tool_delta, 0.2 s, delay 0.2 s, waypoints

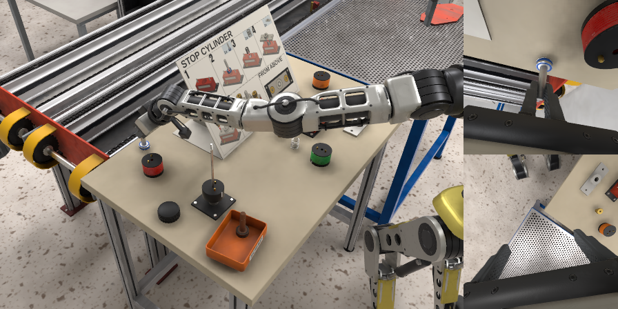R 610 607 1204, 0 100 0, -99 0 -17, 110. L -249 837 985, -50 79 36, -59 0 -81, 13. Base. Camera 1699, 0 68 73, 100 0 0

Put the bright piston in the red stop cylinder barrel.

R500500500 L475500468501501500487 B500500500
